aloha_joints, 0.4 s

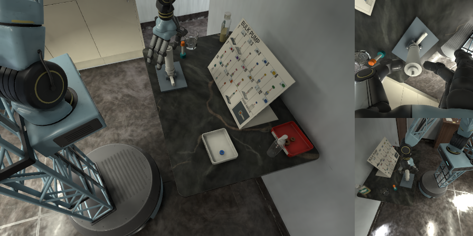R joints -37 30 -27 123 27 32 154, 577 143 920, 1 2 -100, -96 -30 -1, 46, tips 0 -36 158, 30 105 171, 0 33 160, -30 105 171. Torso joints 512. Camera 202 -561 1551, 27 48 -83, 84 -54 -4
[-0.651, 0.521, -0.463, 2.147, 0.465, 0.560, 2.684, 0.30, 0.000, -0.036, 0.158, 0.030, 0.105, 0.171, 0.000, 0.033, 0.160, -0.030, 0.105, 0.171, 0.512]

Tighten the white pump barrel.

[-0.592, 0.507, -0.380, 2.150, 0.378, 0.543, 2.414, 0.29, 0.000, -0.036, 0.158, 0.030, 0.123, 0.158, 0.000, 0.033, 0.160, -0.030, 0.124, 0.157, 0.512]
